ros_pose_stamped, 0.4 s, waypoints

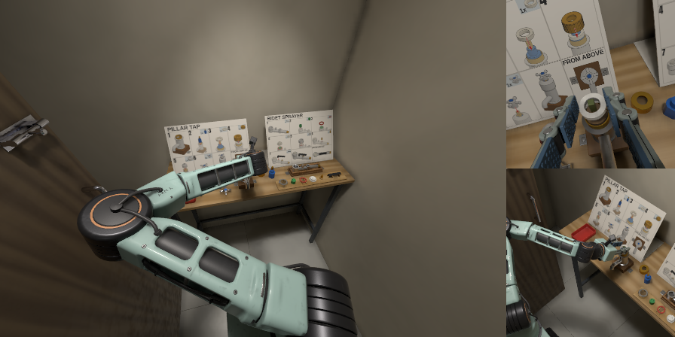R 621 32 167, 81 1 -59, 1 -100 -1, 37. Base. Camera 2 118 672, 73 -15 -67, -20 -98 0
pose: {position: {x: 0.6212, y: 0.0321, z: 0.1668}, orientation: {x: -0.892, y: -0.003, z: -0.452, w: 0.006}}
gripper: {position: 0.0373}
base: {forward: 0.0000, left: 0.0000, turn_left: 0.000}

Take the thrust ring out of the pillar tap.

pose: {position: {x: 0.6061, y: 0.0038, z: 0.1838}, orientation: {x: -0.892, y: -0.004, z: -0.451, w: 0.007}}
gripper: {position: 0.0005}
base: {forward: 0.0001, left: 0.0001, turn_left: 0.000}
